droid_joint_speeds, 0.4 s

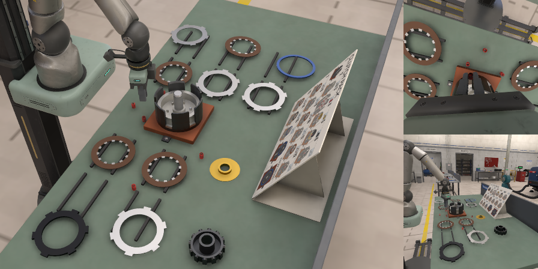R joints 9 6 3 135 0 38 -26, 370 -36 102, 0 0 -100, -34 94 0, 11. Torso joints 520. Base. Camera 1011 -1057 1178, -28 63 -73, 92 39 -1

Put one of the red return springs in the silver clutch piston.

[-0.09, 0.13, 0.05, -0.44, -0.02, 0.32, 0.15, 0.94, 0.000, 0.000, 0.000, 0.000]
